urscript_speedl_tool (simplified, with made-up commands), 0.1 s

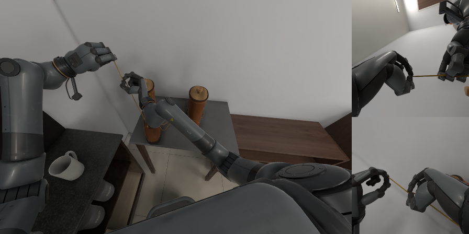R -228 281 448, -94 -21 26, 30 -23 92, 0, tips 17 38 108, 24 52 110, 6 44 72, -13 40 63. L -233 190 455, 52 20 83, -73 60 31, 0, tips 17 -38 108, 24 -50 109, 6 -44 69, -13 -41 61. Base. Camera 629, 0 76 65, 100 0 0

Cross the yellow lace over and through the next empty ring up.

right: speedl(in_tool([0.009, 0.002, 0.002, 0.00, 0.00, 0.00]), a=5)
right: rq_move(255)
right: set_thumb([0.000, 0.000, 0.000])
right: set_index([0.000, 0.000, 0.000])
right: set_middle([0.000, 0.000, 0.000])
right: set_ring([0.000, 0.000, 0.000])
left: speedl(in_tool([0.000, 0.000, 0.000, 0.00, 0.00, 0.00]), a=5)
left: rq_move(254)
left: set_thumb([0.000, 0.000, 0.000])
left: set_index([0.000, 0.000, 0.000])
left: set_middle([0.000, 0.000, 0.000])
left: set_ring([0.000, 0.000, 0.000])
set_base([0.000, 0.000, 0.00])
